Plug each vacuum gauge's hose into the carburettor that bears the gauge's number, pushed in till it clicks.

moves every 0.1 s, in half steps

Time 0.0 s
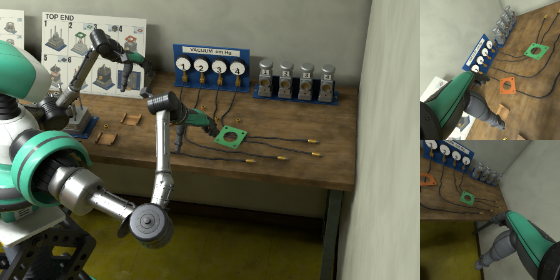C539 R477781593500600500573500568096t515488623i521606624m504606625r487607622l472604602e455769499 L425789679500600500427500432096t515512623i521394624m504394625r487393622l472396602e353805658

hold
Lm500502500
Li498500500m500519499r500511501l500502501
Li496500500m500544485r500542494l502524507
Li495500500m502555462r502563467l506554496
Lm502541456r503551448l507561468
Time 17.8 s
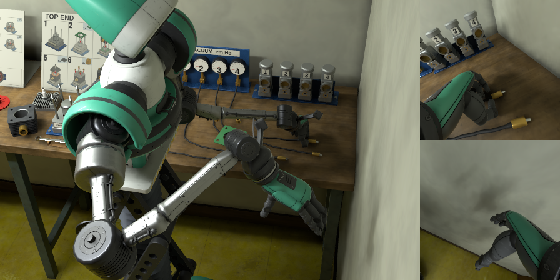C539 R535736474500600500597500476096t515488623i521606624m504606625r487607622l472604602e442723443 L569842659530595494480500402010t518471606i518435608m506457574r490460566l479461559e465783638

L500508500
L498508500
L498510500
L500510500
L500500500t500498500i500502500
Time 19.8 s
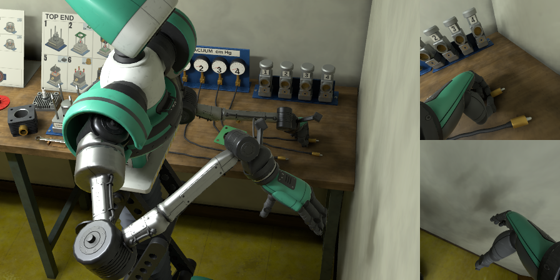C539 R534736474500600500597500476096t515488623i521606624m504606625r487607622l472604602e442723443 L569844659530595494480500402000t518463606i519446607m506457567r491460560l479460554e465783638

L502484502498496500500t501488493m500500497r499500497l500500498
L504462504496492498500
L507454508489480491500m500499497r500499498l500499499e506498504
L513462517479466487500e517496509
L519470523473456484500e526498498
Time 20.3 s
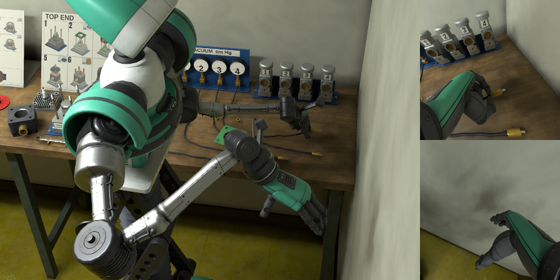C539 R534736474500600500597500476096t515488623i521606624m504606625r487607622l472604602e442723443 L571835661537592490498490400000t517464606i520446608m506456563r490459557l479459552e466783639

L518474525471452484500m500499499r499499499l500499499e531498488
L518478525471452484500e530496500
L519480523473452482500e530494500
L518484525473452482500r500498499e530494494
L519486523471452482500e530492500
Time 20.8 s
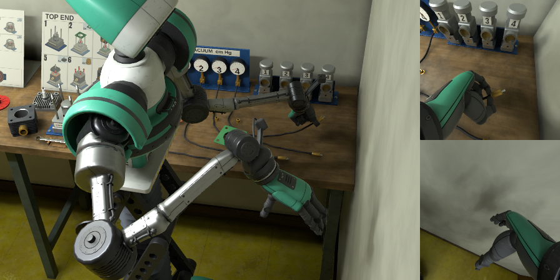C539 R534736474500600500597500476096t515488623i521606624m504606625r487607622l472604602e442723443 L577830667556582488535464414000t517464606i520446608m506455563r490457556l478458551e474782637

L519490523471452482500e530492500
L518494525471452484500e533494492
L519498523471452484500e535494482
L519502523473452482500e531490492
L519504521473452482500e526488504
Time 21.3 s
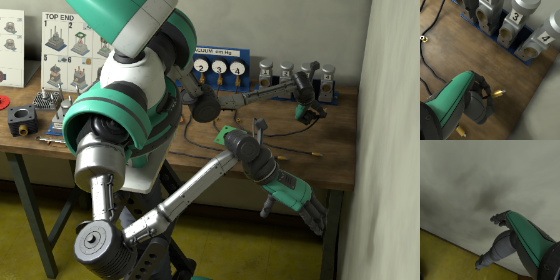C539 R535736474500600500597500476096t515488623i521606624m504606625r487607622l472604602e442723443 L582829673571570496558438448000t517463606i520446608m506455563r490457556l478458551e482780635

L518506525471452482500e528488504
L520512525471452482500e532488496
L521514523473452482500e533488492
L519514519475456484500t502486492i502514492
L515512517479464489500t503483490i503516490
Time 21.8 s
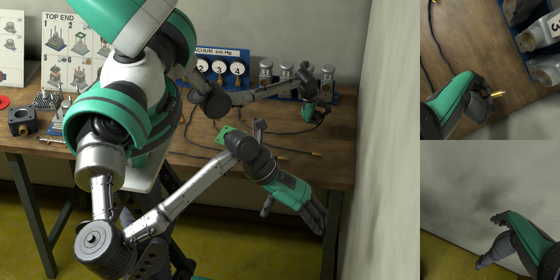C539 R535736474500600500597500476096t515488623i521606624m504606625r487607622l472604602e442723443 L588832680579560512561421490000t516463606i519447608m506455563r490457556l478458551e490777635

L511508521485474491500t503487493i502512493
L508502527492486495500
L505500520496494498500e514492501
hold
hold
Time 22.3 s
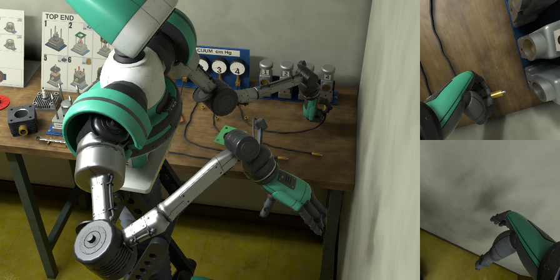C539 R534736474500600500597500476096t515488623i521606624m504606625r487607622l472604602e442723443 L590833684580558516559419501000t516463606i519447608m506455562r490457556l478458551e494774635

hold
hold
hold
L500498504
L501498516494504502500
L502496532488506501500
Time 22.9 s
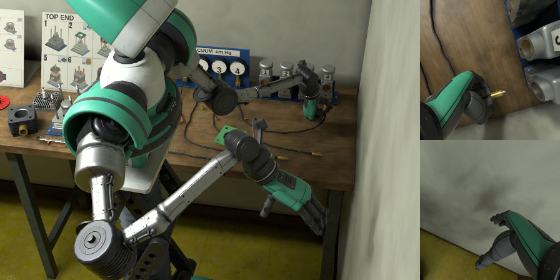C539 R534736474500600500597500476096t515488623i521606624m504606625r487607622l472604602e442723443 L590833685580559515559419501000t516463606i519447608m506455562r490457556l478458551e495774636

L501496544484508503500t503486492i503514492
L503496548484508503500t503487493i503512493
L503496546488506503500
L504496538492504501500
L504498526
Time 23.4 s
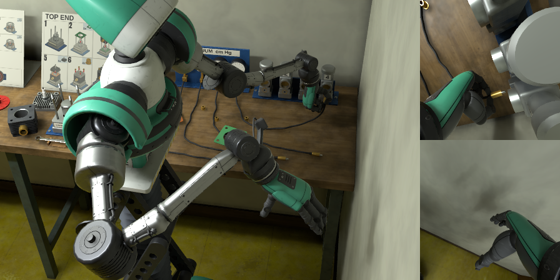C539 R535736474500600500597500476096t515488623i521606624m504606625r487607622l472604602e442723443 L590832696579562503561421507000t516464606i519447608m506455562r490457556l478458551e502765647

L503498516
L501500510
L501498508
L503498508
L503498510
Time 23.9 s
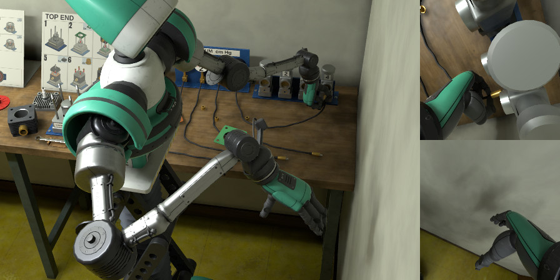C539 R534736474500600500597500476096t515488623i521606624m504606625r487607622l472604602e442723443 L591832699579562503561421507000t516464606i519446608m506455562r490457556l478458551e504762650

L503496512t503485492i503514491
L505496512t504483490i504516489
L503496512t504481488i504518487
Lt505478486i505520485
Lt505476484i505522483
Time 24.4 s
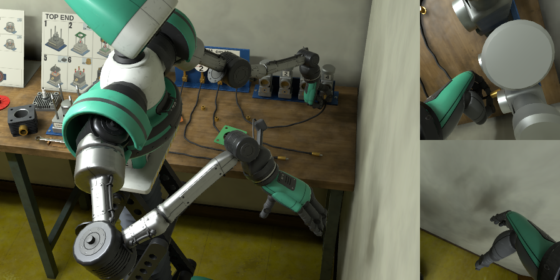C539 R534736474500600500597500476096t515488623i521606624m504606625r487607622l472604602e442723443 L592832700579562502561421507000t516463606i519446608m506455562r490457556l478458551e505760651

Lt506475481i506524480
hold
L499496512494508498500t506475482
L501496516488516497500
L502494524490516497500
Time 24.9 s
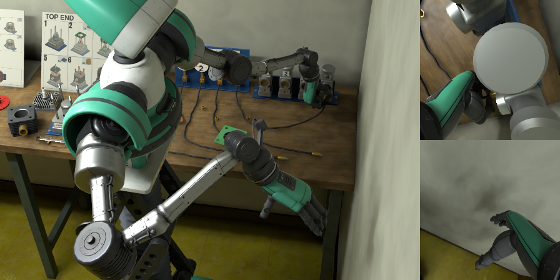C539 R534736474500600500597500476096t515488623i521606624m504606625r487607622l472604602e442723443 L592832700579561496561421508000t515462605i519446608m506455562r490457556l478458551e506757654

L504492524492512499500
L503490522
hold
hold
hold
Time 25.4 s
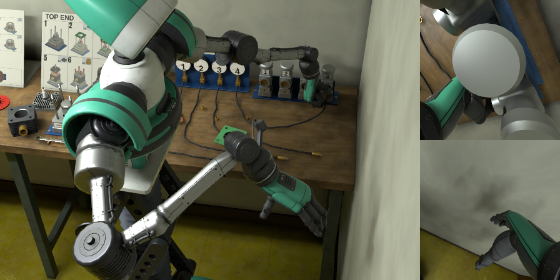C539 R534737473500600500597500476096t515488623i521606624m504606625r487607622l472604602e442723443 L592832700578561489562422508000t515461605i519445608m506455562r490457556l478458551e510746661

Lt506478485i505523483m500500501r500500501l500500501
L499492518t505489493i503512492m500502504r500501502l501501503
Lt503502500i500498498m500500506r500501505l501502507
Lt503507502i499493499m500501506r500502505l500502505
L497492508t503508502i499493499m500500504l500501503
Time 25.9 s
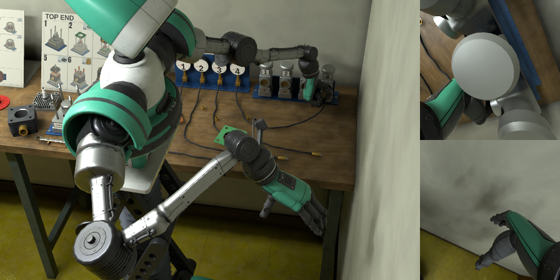C539 R534736474500600500597500476096t515488623i521606624m504606625r487607622l472604602e442723443 L592832702579561490562422508001t516464606i518441608m506456568r490458561l479460556e510747661

L492492501500502498500t503507501i499495499r500500502l500500502
L490496493t501502500m500500502r500500502
L493498492i500500501m500500502r500500502
Lt499499500i500502501m500500504r500500502l501500501
Lm500500502r500500502
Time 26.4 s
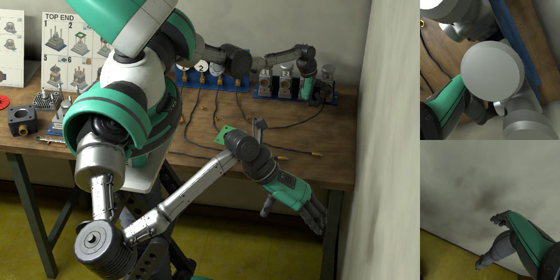C539 R534736474500600500597500476096t515488623i521606624m504606625r487607622l472604602e443723443 L590831701579560489561421507008t518469607i518436608m506456572r490459564l478461558e506756656

Lm500500502l500500501
Lt500496500i501505500r500501502
Li501505500r500501501
Lt500496500i501506500
Li500506500
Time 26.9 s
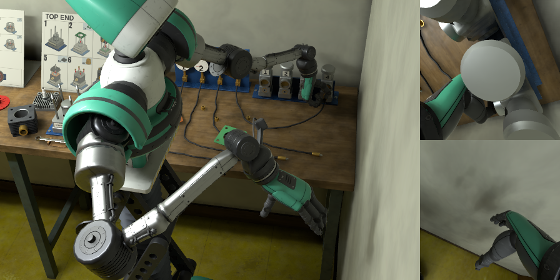C539 R534736474500600500597500476096t515488623i521606624m504606625r487607622l472604602e442723443 L590831701579560489561421507001t517465607i519442609m506456574r490460566l478461559e506756656

Li500501499
Lt500502499i500502498
Lt501494495i502509494m500500499r500500499l501500499
Lt502486490i504517489m500500497r500500497l501500497
Lt503479487i505522484
Lm500500497r500500497
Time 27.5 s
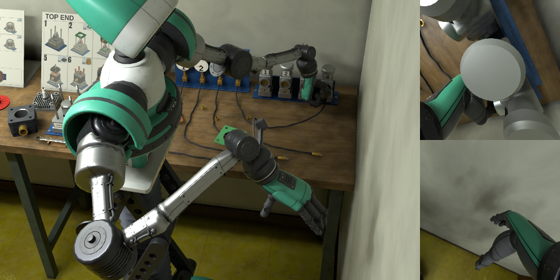C539 R535736474500600500597500476096t515488623i521606624m504606625r487607622l472604602e442723443 L591831701579560489561421507000t518465606i518443608m507456571r490460564l479461557e506756656

Lt503479486i505522484m500500497r500500497l501500498
Li505522483m500500497l501500498
Lm500500497r500500497l500500498
Lm500500497r500500497l500500498
hold
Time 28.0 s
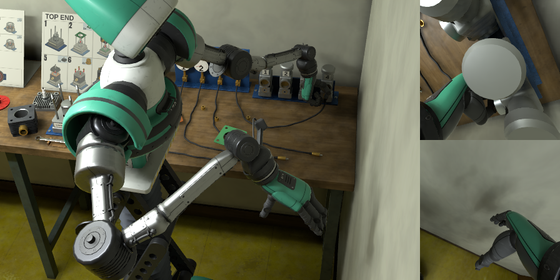C539 R534736474500600500597500476096t515488623i521606624m504606625r487607622l472604602e442723443 L590831701579560489561421506000t518465606i519444609m507456567r490460560l479460554e506756656

L500500500t501488493i502512492m500500499r500500499
Lt500501500i500501500m500500502r500500502l500500501
Li499499500m500500502r500500502
Lt500504501i497497500
L502500500t501505501i499496500
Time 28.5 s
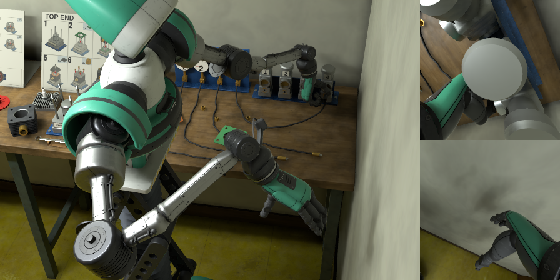C539 R534736474500600500597500476096t515488623i521606624m504606625r487607622l472604602e442723443 L590831701579560489561421507000t517464606i519443609m507456568r491460560l479460554e506756656

L502502500t501505501i499496500
L502502500i499496500
Lt500501500
Li500498499m500500503r500500502l500500502
L500500500i500499499m500500505l501501503
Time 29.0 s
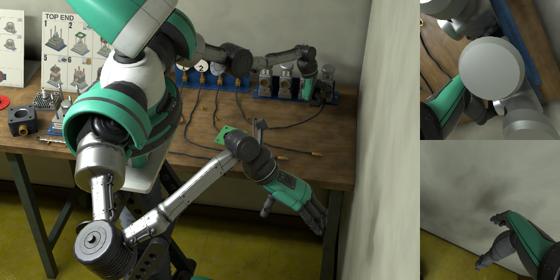C539 R535736474500600500597500476096t515488623i521606624m504606625r487607622l472604602e442723443 L591831701579560489561421507007t518469606i518438609m507456568r491460561l479460555e506755657

Lt499495500i500506499m500500506r499500505l500500505
Li500505500
Li501505500l500500502
Lt500498500i500500499
hold
Lt501499500i500499500
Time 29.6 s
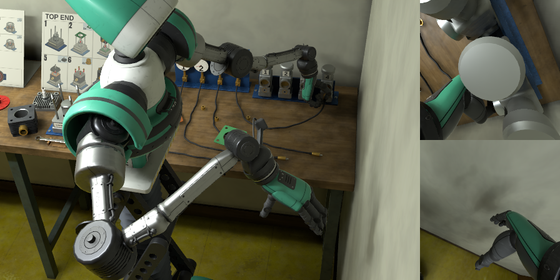C539 R534736474500600500597500476096t515488623i521606624m504606625r487607622l472604602e442723443 L591831701579560489561421507000t517463607i518441608m507456574r490460566l479461560e506755657

Lt500498500
Lt500497500
Lt500499498i500503498
Lt501494495i501509495m500500497r500499498l500499498
Lt502489493i503513493r500500497l501500497
Lm500500497l501499497
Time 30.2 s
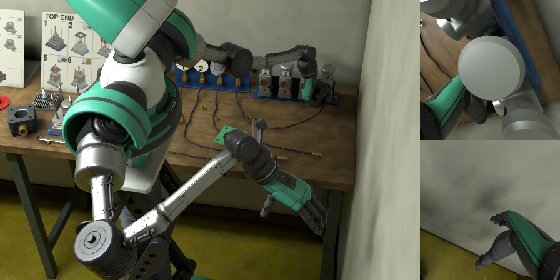C539 R535736474500600500597500476096t515488623i521606624m504606625r487607622l472604602e442723443 L591831701579560489561421507000t517463606i519442607m507456572r490460564l478460558e506755657

Lt502486492i502514492m500500497r500500497l501499497
Lt502485490i499515491m500500497r500500497
Lt503483489i500517489m500500497l500500498
Lt504482488i503518488m500500497r500499497l500500498
Lt505480486i504520486m500500497l500500498
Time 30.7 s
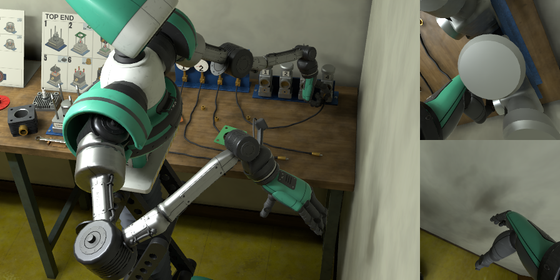C539 R535736474500600500597500476096t515488623i521606624m504606625r487607622l472604602e442723443 L591831701579560489561421507000t516461605i519444607m507456568r490460560l479460554e506755657

L500496504t505479486m500500497r500499497l500499498
L501494512i504520486m500500497l500499498
L505492518t505479485r500499498l500499498
L504490524
L504490524i505521485m500499499r500499499e516444531
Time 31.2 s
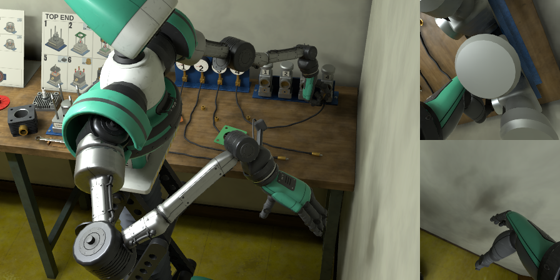C539 R534736474500600500597500476096t515488623i521606624m504606625r487607622l472604602e442723443 L592831701579560488561421507000t515459606i519444608m507456564r490458557l478458551e509749659

L502490524e509462521
Le503482510
hold
hold
hold
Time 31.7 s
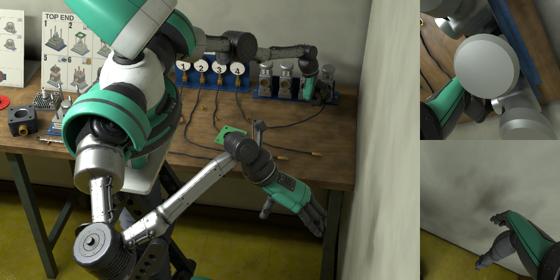C539 R534737473500600501597500476096t515488623i521606624m504606625r487607622l472604602e442723443 L592831701579561488562422508000t514459606i518443608m507455563r490458556l478458551e510745661

L503490518
L499490510e482552475
L496492504e474562468
L494494498
L494496496
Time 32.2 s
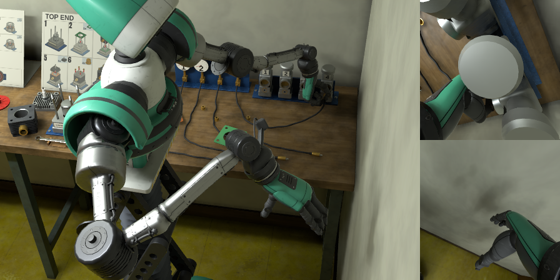C539 R535736475500600500597500476096t515488623i521606624m504606625r487607622l472604602e443723443 L591831701579560489561421507000t515459606i519444608m507455563r490458556l478458551e506755656

L492496493
L494496494
Lt506479484i505522484r500499499
hold
hold
L500500494
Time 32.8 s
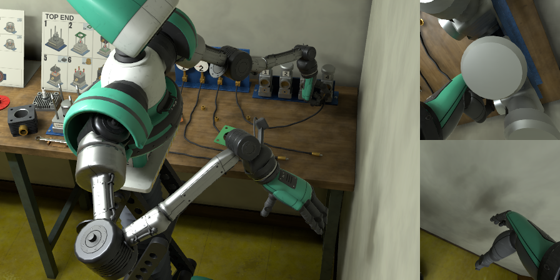C539 R535736475500600500597500476096t515488623i521606624m504606625r487607622l472604602e442723443 L591831700579560489561421507000t516460607i519445608m507455563r490457556l478458551e505757655

L502502494t505478484
L503502492t504485489i503515489m500500502r500501502l500501501
L501502490t502499497i500502496m500501507r500502506l500501503
L499502488t502510501i499492499m500500508r500503507l501503506
L495500488t502512502i499490500r500501507l501502507
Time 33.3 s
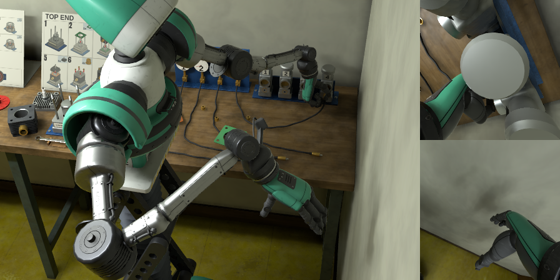C539 R535736475500600500597500476096t515488623i521606624m504606625r487607622l472604602e442723443 L591831700579560489561421507000t517462606i519443606m507456569r490459561l478460554e506756655

L493498490t501512502i499490501m499499503
L489494491t500505500i499496501m499500502r500500503
L479488485502500500500t500500499m500501503
L467482476504504500500i500501500m500500501
L463480460512518503500m500501501
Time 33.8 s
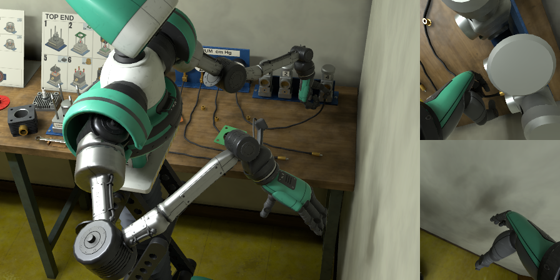C539 R535736474500600500597500476096t515488623i521606624m504606625r487607622l472604602e442723443 L587829696579560489561421505012t518472607i517434608m506456573r490460566l479461559e500766649

L463482446522532505500m500500501
L474490442528540506500
L484496445532544506500
L491500447532544508500
L491502449532544508500e460520493
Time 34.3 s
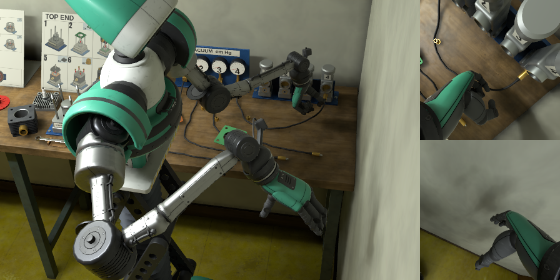C539 R534736474500600500597500476096t515488623i521606624m504606625r487607622l472604602e442723443 L580827682570568479561428466011t518471607i518435608m506456574r490460566l479461559e488776641

L491502449532546506500
L491502449532546506500
L491500447532544508500
L491500449532544508500
L491502447532544506500
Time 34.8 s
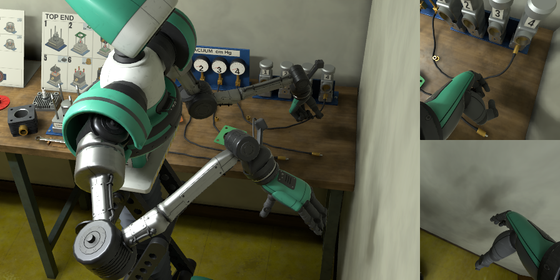C539 R534736474500600500597500476096t515488623i521606624m504606625r487607622l472604602e442723443 L577827668556579475543447427011t518471607i518435608m506456574r490460566l479461559e478780640

L491504447532546506500
L489506447532546508500
L487508449530544508500
L485512449530544506500e469502516
L485516449532544506500e471500518
